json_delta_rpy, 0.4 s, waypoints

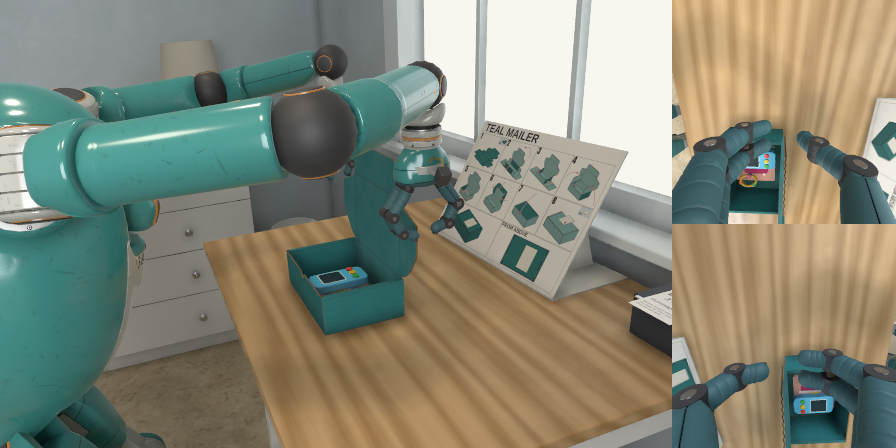R 581 -199 190, 0 0 -100, -100 3 0, 27, tips 0 -23 129, 12 21 131, -12 21 131. L 588 203 207, 0 1 -100, 100 -2 0, 27, tips 0 23 145, 12 -22 147, -12 -22 147. Base. Camera 179 -933 524, 31 89 -34, 93 -35 -7

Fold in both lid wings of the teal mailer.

{"right": {"position": {"x": -0.3, "y": 38.4, "z": -11.7}, "rotation": {"roll": -0.2, "pitch": -0.7, "yaw": -1.6}, "grip": 0.16, "thumb": {"thumb_x": 0.0, "thumb_y": 5.0, "thumb_z": -0.9}, "index": {"index_x": 0.0, "index_y": -3.6, "index_z": -1.0}, "middle": {"middle_x": 0.0, "middle_y": -3.6, "middle_z": -1.0}}, "left": {"position": {"x": -1.7, "y": -37.8, "z": -11.9}, "rotation": {"roll": -0.2, "pitch": -0.6, "yaw": 0.0}, "grip": 0.12, "thumb": {"thumb_x": 0.0, "thumb_y": -6.8, "thumb_z": -1.0}, "index": {"index_x": 0.0, "index_y": 5.6, "index_z": -0.9}, "middle": {"middle_x": 0.0, "middle_y": 5.6, "middle_z": -0.9}}}
